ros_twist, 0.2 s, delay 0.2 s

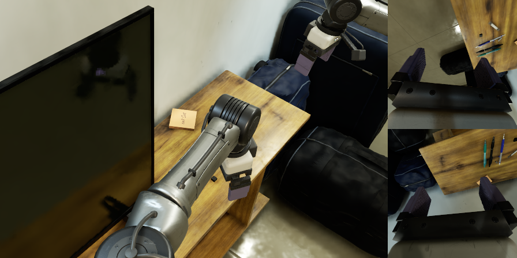R 484 -360 275, 11 8 -99, 6 99 8, 94. L 448 59 243, 0 -10 -99, 83 -55 5, 94. Camera 196 563 958, 39 -56 -73, -78 -62 7

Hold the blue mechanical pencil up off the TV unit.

right_twist: {linear: {x: 0.010, y: 0.016, z: -0.018}, angular: {x: 0.40, y: 0.19, z: -0.69}}
right_gripper: {position: 0.056}
left_twist: {linear: {x: 0.045, y: -0.077, z: -0.063}, angular: {x: 0.32, y: -0.51, z: -0.41}}
left_gripper: {position: 0.094}
